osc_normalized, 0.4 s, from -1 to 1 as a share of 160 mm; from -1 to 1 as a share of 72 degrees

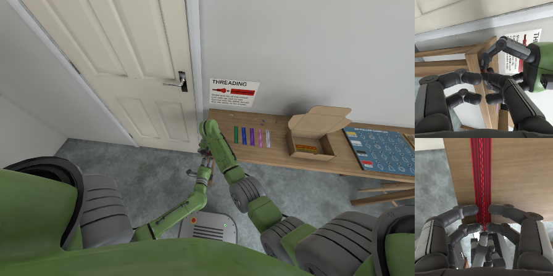R 489 52 1, 4 0 -100, -4 -100 0, 15, tips 18 -16 131, 18 15 130, -18 15 131, -18 -15 131. L 445 55 13, 96 -6 -26, 25 -18 95, 0, tips 0 0 146, 18 -11 108, -18 -11 109, -18 12 109. Base. Camera 102 10 752, 54 7 -84, 13 -99 0

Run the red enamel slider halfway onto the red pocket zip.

[0.006, -0.003, 0.025, 0.000, 0.001, -0.007, 0.77, 0.000, 0.007, -0.001, 0.000, 0.000, 0.000, 0.000, 0.000, 0.000, 0.000, 0.000, 0.000, 0.013, -0.002, 0.003, 0.001, -0.006, 0.000, 1.00, 0.000, 0.000, 0.000, 0.000, 0.000, 0.000, 0.000, 0.000, 0.000, 0.000, 0.000, 0.000, 0.000, 0.000, 0.000]
